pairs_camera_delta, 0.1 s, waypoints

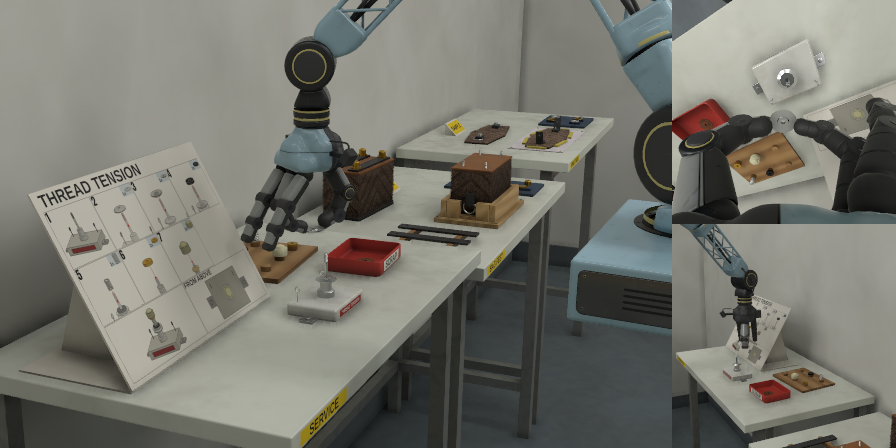R -40 7 1656, 0 96 28, -77 18 -61, 26, tips 0 -27 158, 30 111 167, 0 22 160, -30 111 168. Camera 578, 0 -96 -27

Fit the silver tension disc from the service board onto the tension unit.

position x=+15 y=+14 z=-21 rotation rx=-0.6 ry=+14.2 rz=+3.9 grip=-15 thumb thumb_x=+0 thumb_y=+2 thumb_z=-1 index index_x=+0 index_y=+0 index_z=+0 middle middle_x=+0 middle_y=-4 middle_z=-1 ring ring_x=+0 ring_y=+0 ring_z=+0
